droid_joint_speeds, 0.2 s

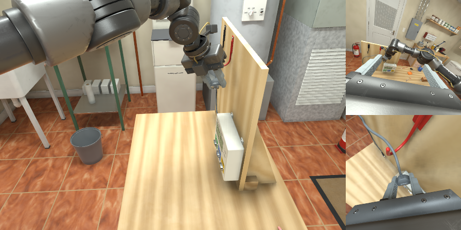R joints 100 3 -117 40 -66 2 104, 785 -198 268, 45 -17 -88, 37 -86 35, 31. L joints 115 46 -64 142 -52 -20 -27, 437 60 611, 59 -79 -17, -78 -61 13, 110. Torso joints 791. Camera 295 -626 619, 49 65 -59, 78 -62 -4

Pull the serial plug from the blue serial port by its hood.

[-0.21, -0.13, -0.33, 0.13, 0.43, -0.19, 0.06, 1.00, 0.00, 0.00, 0.00, -0.01, 0.00, 0.00, -0.01, 0.00, -0.001]
